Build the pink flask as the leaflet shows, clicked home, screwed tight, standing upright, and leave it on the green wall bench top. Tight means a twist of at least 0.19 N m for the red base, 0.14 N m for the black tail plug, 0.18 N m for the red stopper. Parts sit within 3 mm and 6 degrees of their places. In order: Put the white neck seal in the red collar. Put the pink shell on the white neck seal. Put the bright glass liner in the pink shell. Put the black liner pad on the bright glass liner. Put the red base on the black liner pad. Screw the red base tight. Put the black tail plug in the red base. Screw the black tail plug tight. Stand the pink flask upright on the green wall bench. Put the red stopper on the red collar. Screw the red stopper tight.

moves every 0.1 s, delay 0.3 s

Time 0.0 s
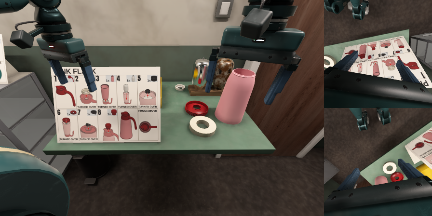C536 R540543317500600500408500540110e591502264 L437552344500600499409500541110e388507289 E524536

hold
R500498500 L500498500
R500492500e500492500 L500492500e500492500
R500485500e500484500 L500484500e500484500
R500479500e500479500 L500478500e500479500
R500474500e499478500 L500474500e501477500
R500474500e499478500 L500475500e501477499
R500479500e500479500 L500479500e500479500
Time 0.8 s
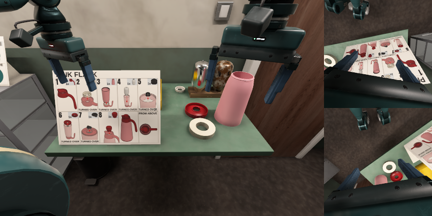C536 R540543317500600500408500540110e591503264 L437552344500600499409500541110e388508289 E524536

R500480500e500479500 L500480500e500480500
R500480500e500480500 L500480500e500480500
R500480500e500480500 L500481500e500480500
R500480500e500480500 L500481500e500480500
R500482500e501480500 L500482500e500481500
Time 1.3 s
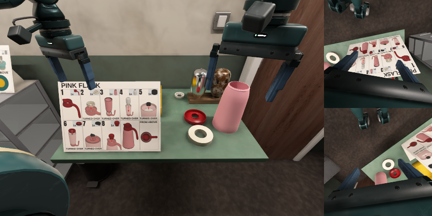C536 R540542317500600500408500540110e591503264 L437550344500600499409500541110e389508288 E524536

R500486500e502482500 L500486500e498483501
Re502489501 L500493500e499491501
Le499497500
hold
R500499500
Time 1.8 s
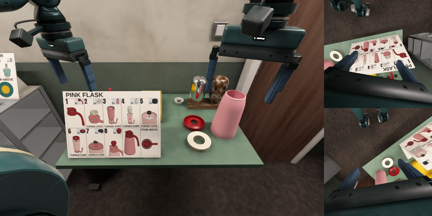C536 R540543317500600500408500540110e591503264 L437552345500600499409500541110e388508289 E524536

hold
hold
L500500501
L499502503502499499500
L499504507504499499500
L498506512506498498500
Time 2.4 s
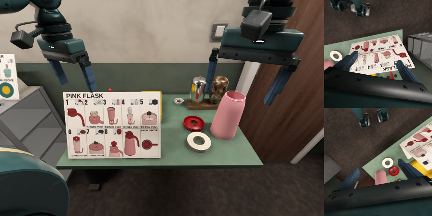C536 R540544317500600500408500540110e592502264 L437552345500600499409500541110e388508289 E524536

L497508516509497497500
L498509521511497496500e493512497
L498509525513497495500e493513498
L499509528515498495500e491517498
L502509531518498494500e490521499
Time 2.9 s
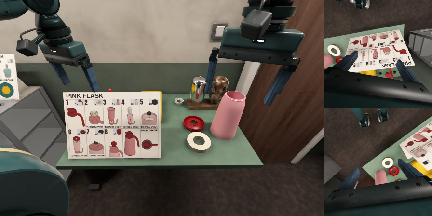C536 R540544317500600500408500540110e592502264 L436555350503600509407500538110e386512288 E524536

L505507534520499493500e490525500
L508503536521500492500e492526502
L512500537523501491500e493528503
L518494537525503490500
L523486536527506491500
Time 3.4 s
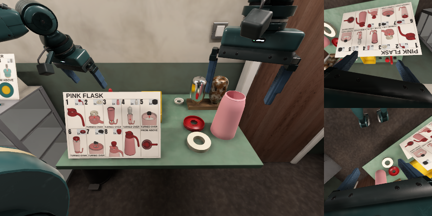C536 R540543317500600500408500540110e592502264 L437560366514591539406499534110e381521288 E524536

L526479533529508492500e499526507
L529470528531509492500e499526507
L530461523533511494500e502522508
L530454517535512497500
L528452509535513500500
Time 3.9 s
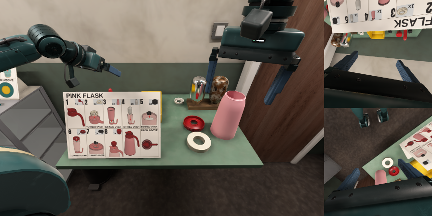C536 R540543317500600500408500540110e592502264 L446556384530564571408499540110e379536291 E524536

L526450501536514504500e502508506
Re500497500 L523451494537513508500e503502505
L522455488537513511500e503503507
L522462482536513514500e503504506
L522472478535513517500
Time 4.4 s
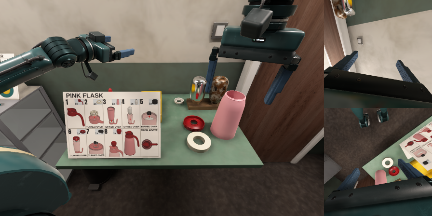C537 R540544317500600500408500540110e592502264 L463531393554504584421470553110e381546296 E524536

L523483475533514519500
L522494474531514522500
L521506474529513525500
L519517476526512526500
L515527480524512528500
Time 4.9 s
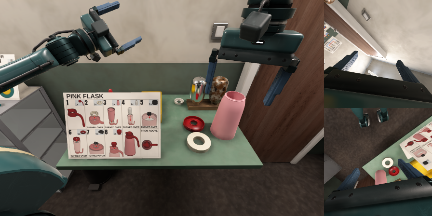C536 R540544317500600500408500540110e592502264 L476513382577473557449420531110e383547299 E524536

L509534485521511529500
L503538489518509529500
Re499500500 L497541494516508530500e502495503
L491542499514507530500e502495504
L484540503512505529500e502497504
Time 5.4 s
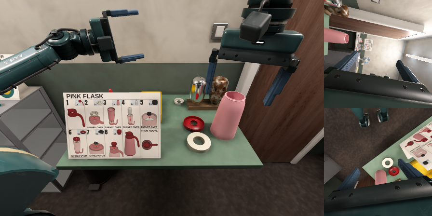C536 R540544317500600500408500540110e592502264 L485524370596498527500400491110e384547301 E524536

Re499499500 L480539505509503528500e502496503
L476534507508502527500e503496503
L474530508507501525500e503497503
Re500503501 L473526509505500523500e502496503
L472521509503500521500e502496503
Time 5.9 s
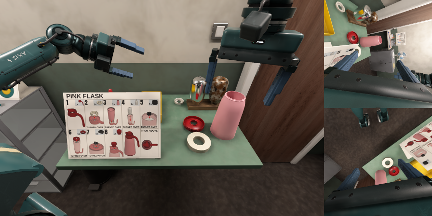C536 R540544317500600500408500540110e591502263 L478546370587544521549420465110e385545303 E524536

L473517508503499519500e502497502
L475514507502498516500e501497500
L478510506501498513500
L482507505501499511500
L487505503501499508500
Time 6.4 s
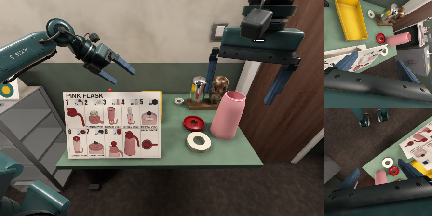C536 R540543317500600500408500540110e591502264 L463559375562574526577452457110e386543304 E524536

L492503502501499505500
L496501501500499503500
hold
hold
R509501494500501500500 L496506501499502504472
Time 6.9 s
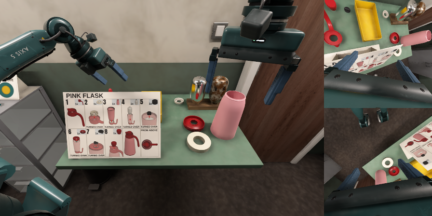C536 R540543317500600500408500540110e591502264 L454563377546583530585468458110e386542304 E524536

R519502487501502500500 L492512502498503509500
R532503480502505501500 L492512502498503509500
R541504473502509501500 L493511503498503508500
R544504470504514502500 L494513506498502506500
R545504471505519502500e537508452 L497514507499501504500
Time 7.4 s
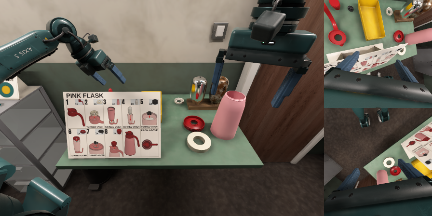C536 R544544314500600501409499542110e596502261 L452566378540587527586473457098e388542306 E524536

R546505472506524504500e534511447 L498510505
R546505473507527505500e531517445
R547507476507529506500e527523447
R549510480507529507500e522528448
R549512484506527508500e517530452
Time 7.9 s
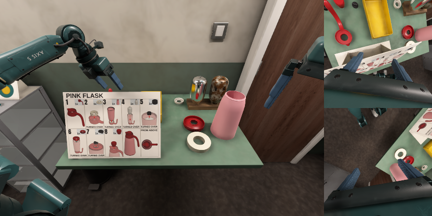C537 R568546299497599510426490567110e617507236 L450572380533591524587481455082e390542308 E524536

R550513486505525508500e512531456
R551512486505521507500e507530460
R551512486504518507500
R551510486503516506500
R549509487502513504500
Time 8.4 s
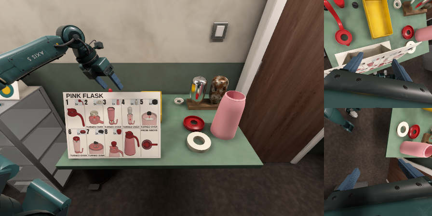C536 R596552288492596527473472592110e628523208 L450572380533591524587481455082e390542308 E524536

R538507490502508503500
R526504493501505502500
R514502496
hold
hold
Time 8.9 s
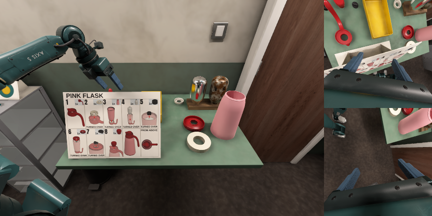C536 R622557281490593535502465594110e628536193 L450572380533591524587481455082e390542308 E524536

hold
hold
B501500499
B508502492
B520504478
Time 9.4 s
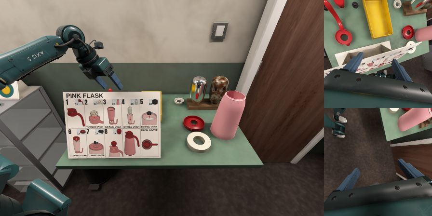C536 R626558280490593535504465594110e628537192 L450572380533591524587481455082e390542308 E524536

B534506463
B545508452
B554509443
B557509440
B556509440
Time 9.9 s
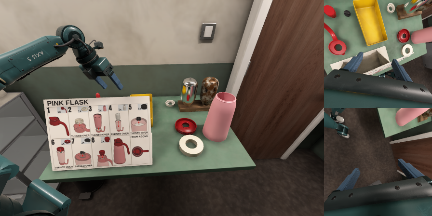C536 R626558280490593536504465593110e628537192 L450572380533591524587481455082e388542304 E524536

B551508445
B543507453
B532505466
B518503480
hold
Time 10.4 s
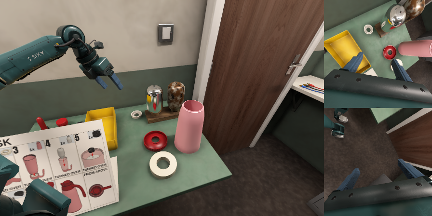C537 R625558280490593535504465594110e628537191 L450572380533592524587481455082e390542308 E524536

hold
hold
hold
hold
hold
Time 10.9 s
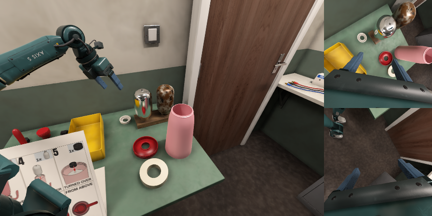C536 R625558280490593535504465594110e628537192 L450572380533591524587481455082e390542309 E524536

hold
L499508504500500501500
L498517509499501502500
L497528514499502504500
L496537519499502505500
L496543521498501505500
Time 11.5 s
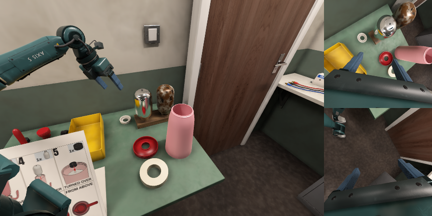C536 R625558280490593535504465594110e628537192 L450572381532591524587481455082e390542309 E524536

L496545521498502505500
L496544521498502506500
L496544521498502506500
L496543521498503507500
L495543520498503507500
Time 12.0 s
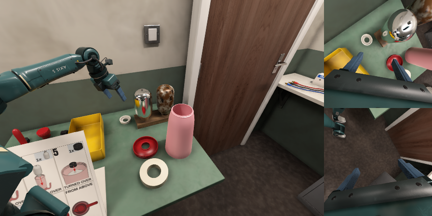C536 R625558280490593535504465594110e628537192 L448594391525595520587487452082e396546315 E524536

L496543519498503507500
L496541518498502507500
L497532514498502506500
L498521510499502505500
L499509505
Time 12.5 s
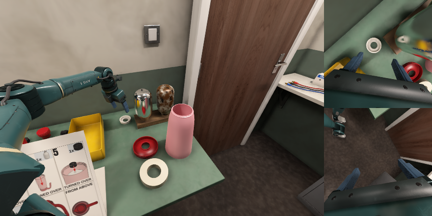C536 R625558280490593535504465594110e628537192 L446619402514598514585495448082e411554325 E524536

hold
L499500500
hold
L500502501
L502509504
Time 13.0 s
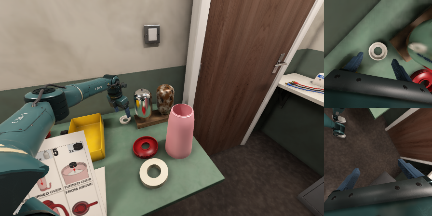C536 R625558280490593535504465594110e628537192 L445629407507599511584500446082e421558330 E524536

L504517506
L504520505
L503519504
L501516502
L500511501
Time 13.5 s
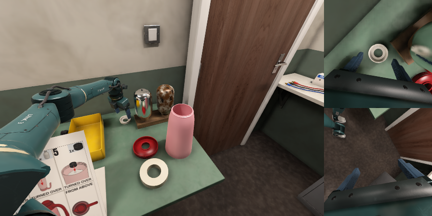C536 R625558280490593535504465594110e628537192 L445633408507599511584500446082e426561331 E524536

L500506500
hold
L500500500
hold
L500500500500500500466
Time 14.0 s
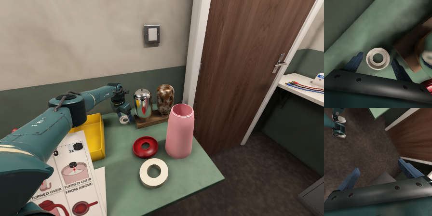C536 R625558280490593535504465594110e628537192 L446640409507599512584500446082e432565331 E524536

hold
hold
hold
hold
hold
hold
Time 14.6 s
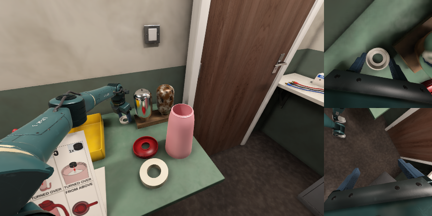C536 R625558280490593535504465594110e628537192 L446640409507599512584500446063e432565332 E524536

hold
L500491500
L499481500
L495478497500502500500
L491479491499505500500
